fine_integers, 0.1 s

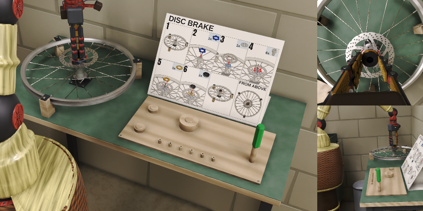R 684 -11 137, 0 0 -100, 96 28 0, 41. Base. Camera -619 -385 969, 78 4 -63, 9 -99 4
68393,-1099,13676,18766,25145,24,4147,0,0,0

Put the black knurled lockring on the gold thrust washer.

68344,-1154,13504,25022,19037,63,3241,10,7,0
